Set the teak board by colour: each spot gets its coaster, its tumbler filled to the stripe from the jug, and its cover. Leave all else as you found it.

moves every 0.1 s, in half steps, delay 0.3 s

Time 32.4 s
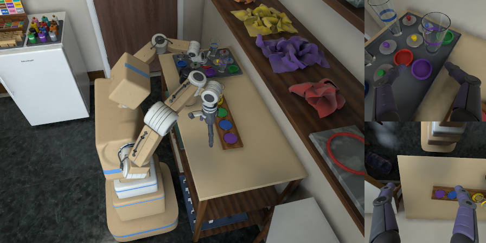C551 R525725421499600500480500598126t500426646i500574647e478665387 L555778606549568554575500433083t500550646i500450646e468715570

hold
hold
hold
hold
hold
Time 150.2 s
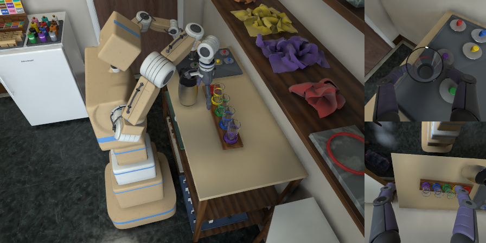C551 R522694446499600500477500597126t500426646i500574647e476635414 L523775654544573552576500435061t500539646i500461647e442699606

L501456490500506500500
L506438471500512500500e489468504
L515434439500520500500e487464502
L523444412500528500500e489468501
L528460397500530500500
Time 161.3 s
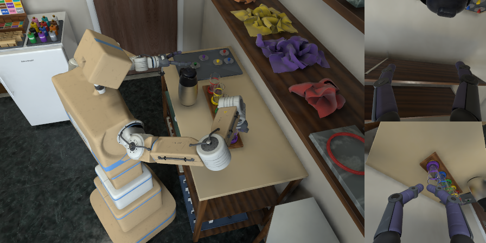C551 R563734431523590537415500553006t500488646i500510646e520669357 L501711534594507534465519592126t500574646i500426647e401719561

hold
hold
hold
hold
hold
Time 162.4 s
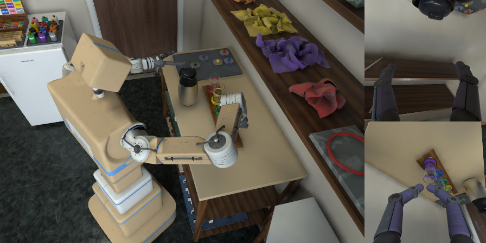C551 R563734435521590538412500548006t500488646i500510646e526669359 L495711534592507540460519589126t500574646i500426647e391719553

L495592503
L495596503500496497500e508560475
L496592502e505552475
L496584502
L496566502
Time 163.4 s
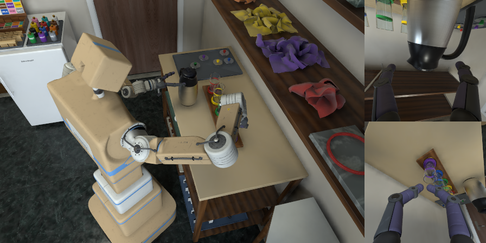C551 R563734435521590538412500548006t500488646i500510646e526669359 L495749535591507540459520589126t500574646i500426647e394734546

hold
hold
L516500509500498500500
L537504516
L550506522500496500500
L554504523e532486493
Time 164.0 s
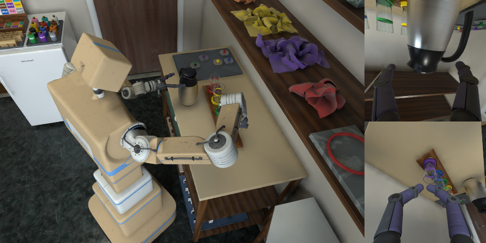C551 R563734435521590538412500548006t500488646i500510646e526669359 L495751535591507541459520589126t500574646i500426647e394735545

L557502525
L554502526
L547502525
L537500518
L521498510
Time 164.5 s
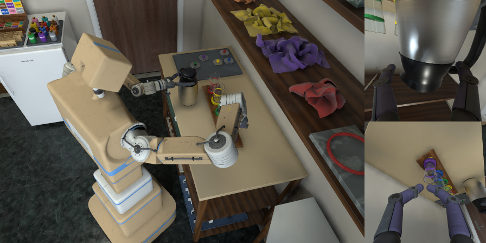C551 R563734435521590538412500548006t500488646i500510646e526669359 L510752542590506543457520588126t500574646i500426647e401733543

hold
hold
hold
Lt500495500i500505500
Lt500494500
Lt500495500i500505500
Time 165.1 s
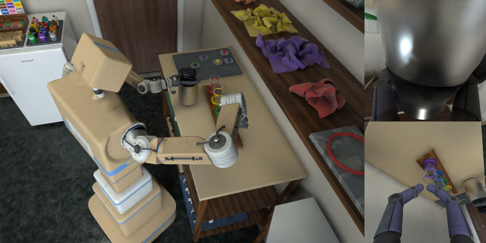C551 R563734435521590538412500548006t500488646i500510646e526669359 L517753545590507542457520588126t500574646i500426647e405732542

Lt500496500i500504500
Lt500497500i500504500
Lt500497500i500504500
Lt500497500i500504500
Lt500497500i500504500
Lt500497500i500504500
Lt500497500i500504500
Lt500497500i500504500
Lt500497500i500504500
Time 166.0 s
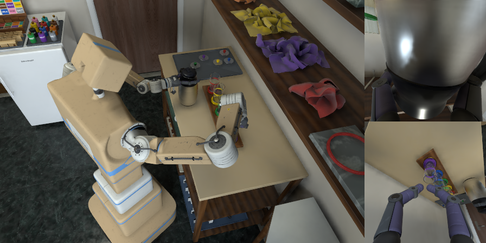C551 R563734435521590538412500548006t500488646i500510646e526669359 L517753545590507542457520588108t500563646i500438647e405732542

Lt500499500i500504500
Lt500502500i500504500
Lt500503500i500504500
Li500504500
Li500504500
Li500504500
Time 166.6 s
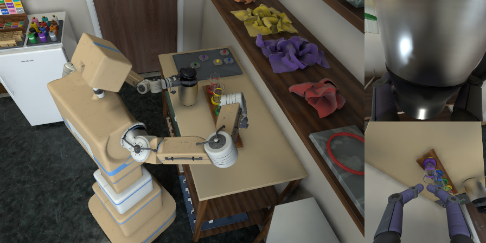C551 R563734435521590538412500548006t500488646i500510646e526669359 L517753545590507542457520588098t500561646i500446647e405732542

Li500504500
Li500504500
Li500505500
Li500505500
Li500505500
Lt500489501i500508500
Lt500477501i500524497
Lt500467499i500539491
Lt500469498i500543488
Li500544488
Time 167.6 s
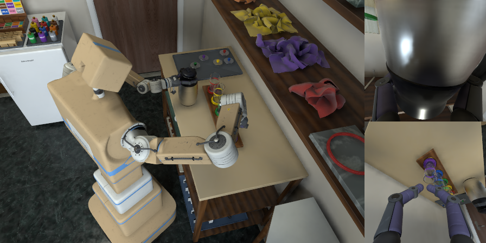C551 R563734435521590538412500548006t500488646i500510646e526669359 L517753545590507542457520588090t500562646i500455647e405732542

Lt500476499i500542489
hold
hold
L494486495
L490474494
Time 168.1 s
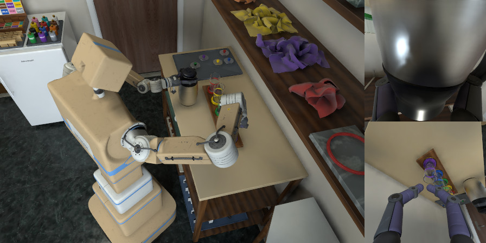C551 R563734435520590538412500548006t500488646i500510646e526669359 L517753546590507542457519588080t500552646i500455646e405732542

L484456491
L481442492e492472519
L482440493
L487448494
L493464496
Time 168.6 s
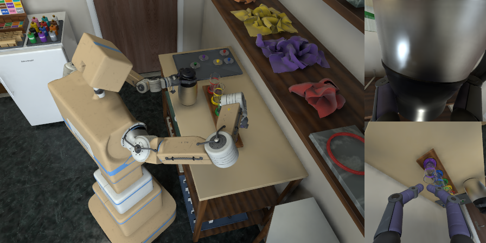C551 R564734436520590538412500548006t500488646i500510646e526669359 L516751545590507543457519588077t500551645i500457646e404731543

hold
hold
hold
hold
hold
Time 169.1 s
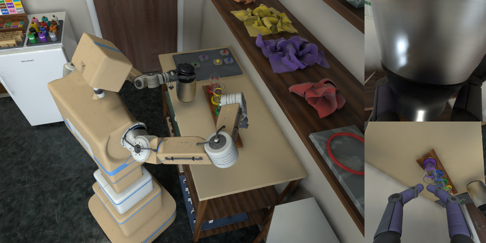C551 R563734435520590538412500548006t500488646i500510646e526669359 L513742544590506543457520588077t500551645i500457646e403727546

hold
R489474509504496498500 L494484500508502507500
R479450521510490495500 L495478503518506510500
R461442546514486493500 L492476512528508513500t500474499i500540490
R446450569515484492500 L491480516534508516500
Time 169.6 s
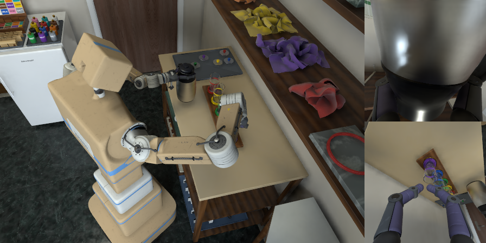C551 R563734435521590538412500548006t500488646i500510646e526669359 L513742544590506543457520588077t500551645i500457646e403727546

R437464586518482492500 L490482523537508516500
R435476591519480493500e505490531 L490486523537510516500
R435484591521480494500e507492538 L491488526538510517500
R433486590521480494500e509496542 L490490523538510517500
R433492590521480494500e512502547 L491490526539508515500
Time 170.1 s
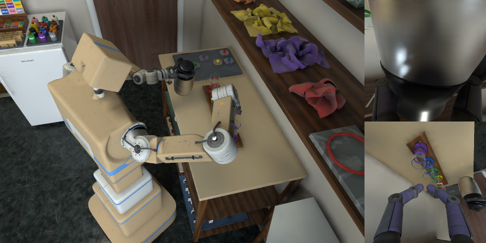C551 R554723449520584551407500537006t500488646i500510646e525666361 L513738547592505538462494592077t500551645i500457646e399721549

R433496590522482495500e513506553 L492492525539508515500
R433498593521480497500 L491492526542508515500
R433498593521480497500 L490492523542510515500e495474509
R433500593521480497500 L491494526544508514500t500478499e499476507
R435500591523482498500 L492492525542508512500e500478506
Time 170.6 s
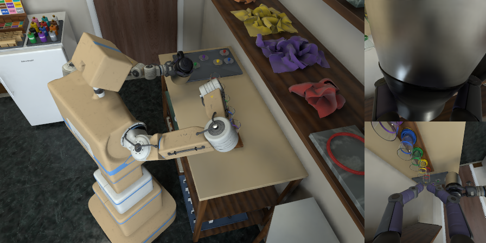C551 R537720474514573567402500521006t500488646i500510646e527665371 L511738554595505532472461588077t500549646i500456646e395715553

R435502591523480498500 L492494525545508515500e500482506
R436502590523480498500 L492492525546508513500e502482504
R436502590521482500500 L492494525546508513500e500480503
R440502585520484501500 L492492525548510512500e503482503
R453500567518486500500 L493492523546508511500e504486501
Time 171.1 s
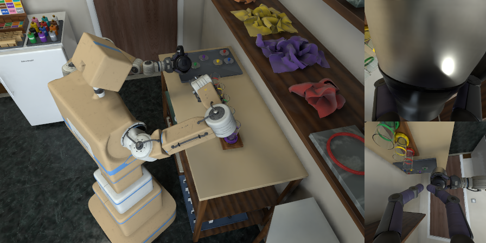C551 R520720499503560580400500504006t500488646i500510646e529668388 L509738561596504526483432572076t500548646i500455645e392710555

R468500546514490502500 L493492520543508511500e503496503
R483498523510494501500 L494490516539506510500
R493498505 L494492513535504509500
L498490506526502507500
R501496496500500500500
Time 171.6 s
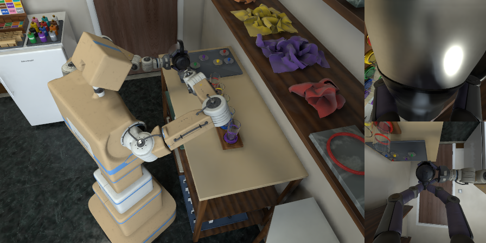C551 R506721519491547588400500490006t500488646i500510646e528675404 L508739568598502520493412546076t500547646i500454645e391708556

R500498497
L500492494
hold
R500496494
hold
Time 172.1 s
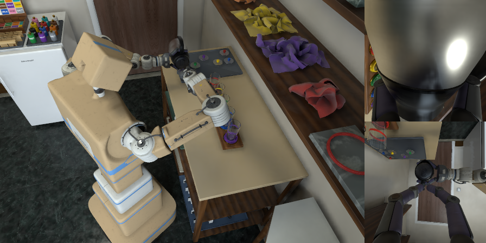C551 R505721520490545589401500489006t500488646i500510646e528676405 L507739570598502518496407535076t500547646i500454645e390708556

hold
hold
hold
R500498494 L500490494
R501498493 L501488493
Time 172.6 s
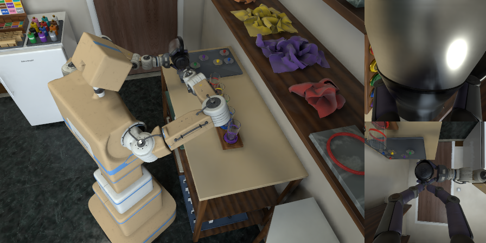C551 R505721520490545589401500489006t500488646i500510646e528676405 L507739570598502518496407536076t500547646i500454645e390708556

hold
R500496494
hold
hold
hold
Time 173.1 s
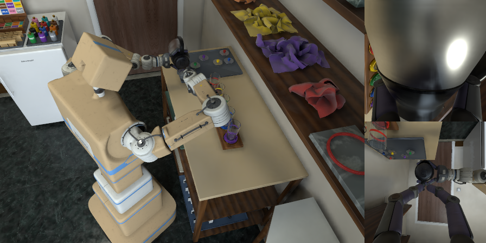C551 R505721520490545589401500489006t500488646i500510646e528676404 L508739569598502518495407536076t500547646i500454645e390708556

hold
hold
hold
hold
hold
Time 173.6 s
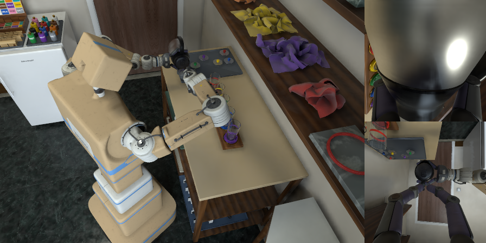C551 R505721520490545589401500489006t500488646i500510646e528676404 L508739569598502518496407536076t500547646i500454645e390708556

B502503496
B506511485
B513522471
B520533457
B527542444
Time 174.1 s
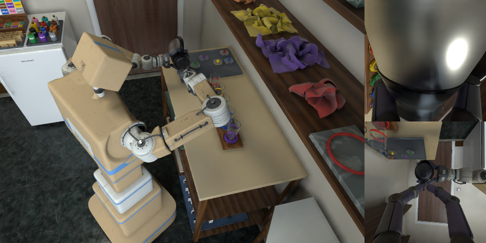C551 R506721520490545589401500489006t500488646i500510646e528676404 L508739569598502518496407535076t500547646i500454645e390708556

B532549434
L497492500512502505500 B535553428
B537556423
L498490496513500503500 B537556424
B534553429
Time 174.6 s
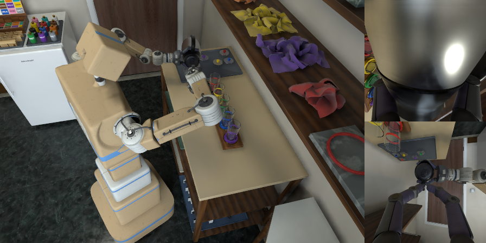C551 R517721524505545589400500505006t500488646i500510646e520676407 L527739573600502502501407536076t500547646i500454645e409708578

B531548435
L495488493511500502500 B526541444
B520532457
B513522471
Lt500474496i500548488 B507511485
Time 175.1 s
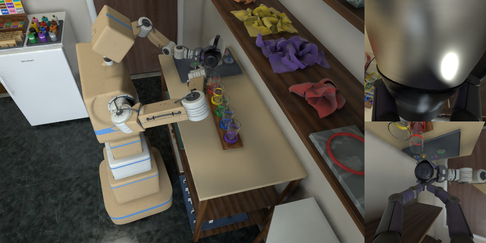C551 R535721527528545585405500531006t500488646i500510646e508676412 L558739571597502476511406533076t500547646i500454645e445708607

hold
hold
hold
hold
L499494502511500496500
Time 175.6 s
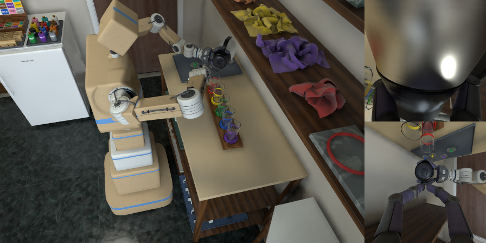C551 R542721526536545582408500540006t500488646i500510646e504676414 L568739568594503467515406531075t500545645i500453645e460707615

L498492499
hold
hold
hold
hold
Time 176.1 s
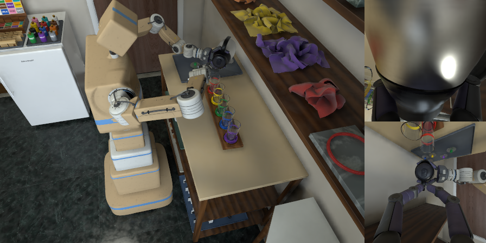C551 R542721526536545582408500540006t500488646i500510646e504676415 L568739568594502467513406531075t500545645i500453645e460708615

hold
hold
hold
hold
hold
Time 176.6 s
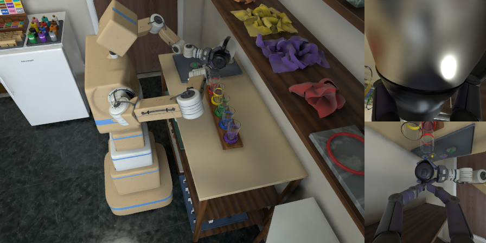C551 R542721526536545582408500540006t500488646i500510646e504676415 L568739568594502467513406531075t500545645i500453645e460708615

hold
hold
L497490497
hold
hold
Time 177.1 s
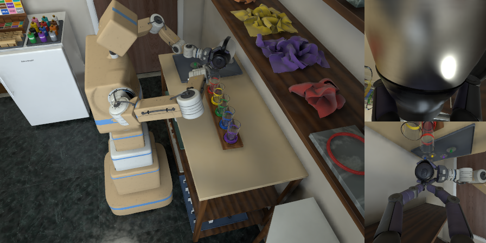C551 R542721526536545582408500540006t500488646i500510646e504676415 L568739568594502467513406531075t500545645i500453645e460708615

hold
hold
hold
hold
hold
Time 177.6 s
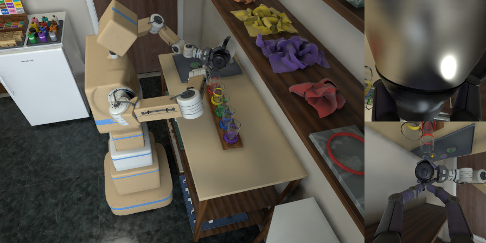C551 R542721526536545582408500540006t500488646i500510646e504676415 L568739568594502467513406531075t500545645i500453645e459708615

hold
hold
hold
hold
hold
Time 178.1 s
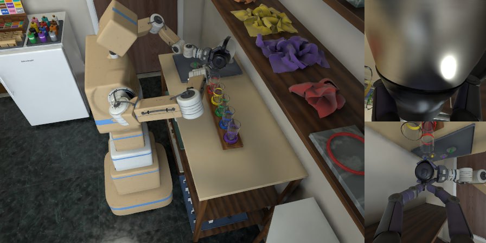C551 R542721526536545582408500540006t500488646i500510646e504676415 L568739568594502467513406531075t500545645i500453645e459708615

hold
hold
hold
hold
hold
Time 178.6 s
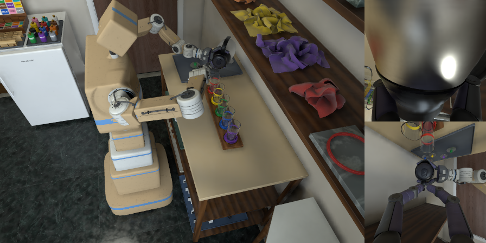C551 R542721526536545582408500540006t500488646i500510646e504676415 L568739568594502467513406531075t500545645i500453645e459708615

hold
hold
hold
hold
hold
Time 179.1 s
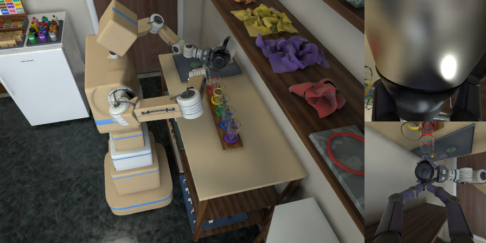C551 R542721526536545582408500540006t500488646i500510646e504676415 L568739568594502467513406531075t500545645i500453645e459708615

hold
hold
hold
hold
hold
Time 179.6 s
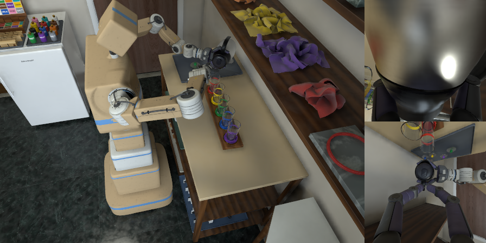C551 R542721526536545582408500540006t500488646i500510646e504676415 L568739568594502467513406531075t500545645i500453645e459708615

R502504513 L496508499
R509514529 L493524502511500496500
R513532543 L495532503
R518544547 L496520505510498495500
R518554553 L496508499
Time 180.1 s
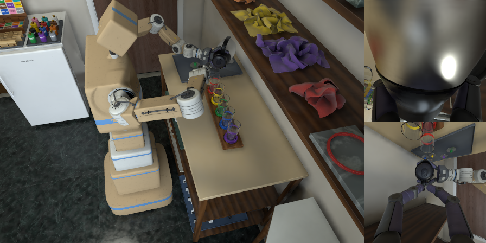C551 R542722527536545582408500540006t500488646i500510646e504676416 L568739568594502467513406531075t500545645i500453645e460708615

R518556555
R518546553
R516538548
R513524540
R509514529
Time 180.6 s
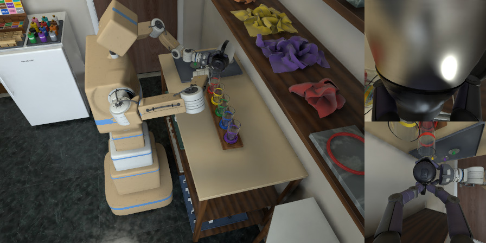C551 R547734541535546582408500540006t500488646i500510646e507686430 L567746569595501468511406532075t500545645i500453645e460714613

R505504515501500498500
hold
hold
hold
hold
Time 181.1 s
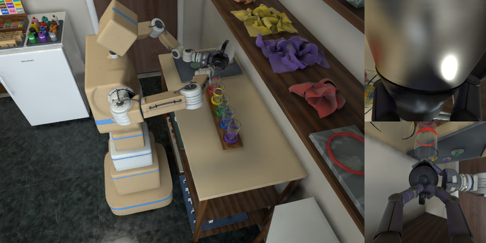C551 R551741551535545582408500540006t500488646i500510646e507692442 L567746569595501468511406531075t500545645i500453645e460714613

hold
hold
hold
hold
hold
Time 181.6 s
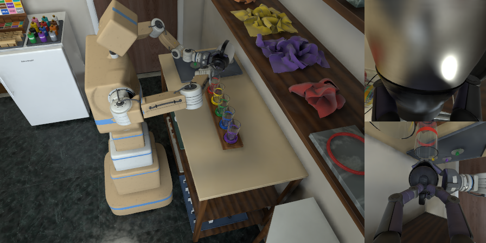C551 R551741551535545582408500540006t500488646i500510646e507692442 L567746569595501468511406531075t500545645i500453645e460714613

hold
hold
hold
hold
hold
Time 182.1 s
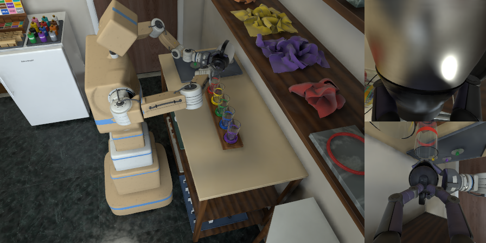C551 R551741551535545582408500540006t500488646i500510646e507692442 L567746569595501468511406531075t500545645i500453645e460714613

hold
hold
hold
hold
hold
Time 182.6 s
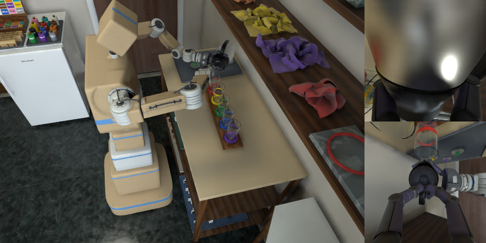C551 R551741551535545582408500540006t500488646i500510646e507692442 L567746569595501468511406531075t500545645i500453645e460714613

hold
hold
hold
R499498502 L496488499
R500500506 L494488498510500498500
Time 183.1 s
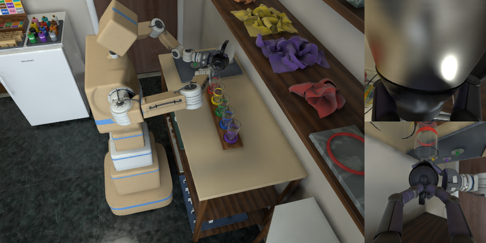C551 R551741551535545582408500540006t500488646i500510646e507692442 L567746569595501468511406531075t500545645i500453645e460714613

R504502511 L493486499510500495500
R502504513502500501500 L493488499508500494500
R502504513 L493486499
R503502508500500500500 L494488498510500495500
R500500503
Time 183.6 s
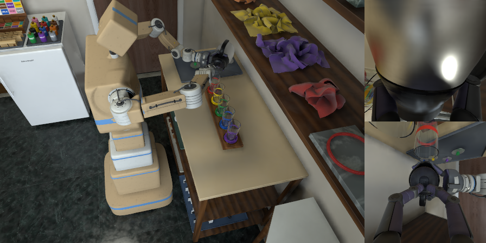C551 R552742553535545582408500540006t500488646i500510646e506693444 L567746570595500468511406532075t500545645i500453645e459714614

hold
hold
hold
L497490497
hold
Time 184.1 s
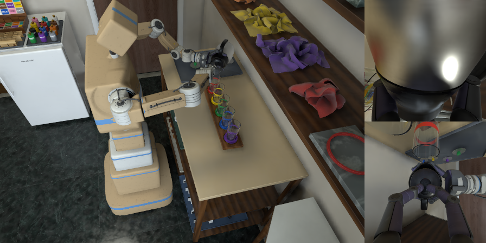C551 R553743555535545582408500539006t500488646i500510646e506695447 L566745570595497468508406533075t500545645i500453645e459715614

hold
hold
hold
hold
hold
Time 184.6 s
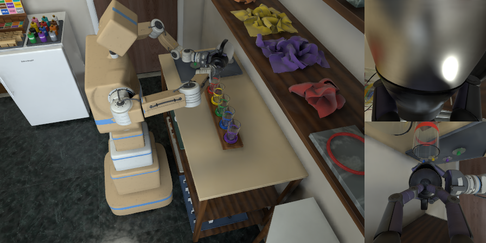C551 R553743555535545582408500539006t500488646i500510646e506695447 L566745570595497468508406533075t500545645i500453645e459715614

hold
hold
hold
R502498510
R507498519
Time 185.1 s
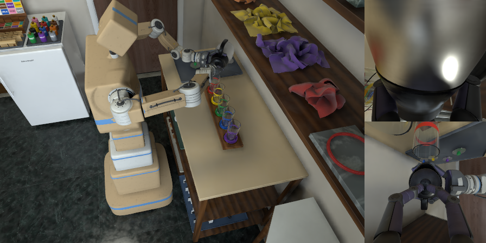C551 R553743555535545582408500539006t500488646i500510646e506695447 L566745570595497468508406533075t500545645i500453645e459715614

R504498517
hold
hold
Rt500501500
Rt500504499i500495499
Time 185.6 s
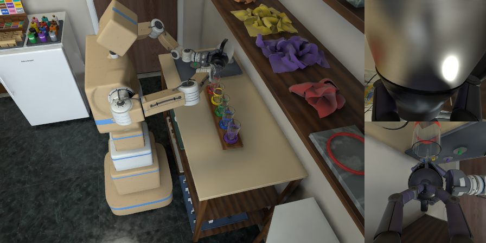C551 R554743558535546582408500539005t500489646i500510646e505696451 L566745571595497468508406533075t500545645i500453645e459715614

Rt500506498i500492497
hold
Rt500503499i500497499
Rt500501500i500500501
Rt500500501i500501501
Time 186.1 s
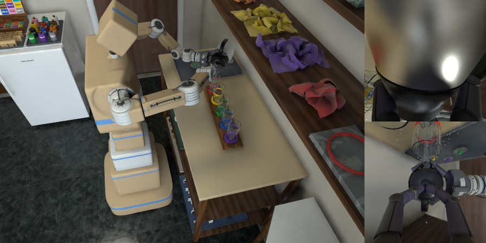C551 R554743558535545582408500539000t500491645i500507645e505696451 L566745571595497468508406533075t500545645i500453645e459715614

Rt500499500i500502501
Rt500499500i500503501
hold
R496496499t500499501i500504502
R491496489i500502501
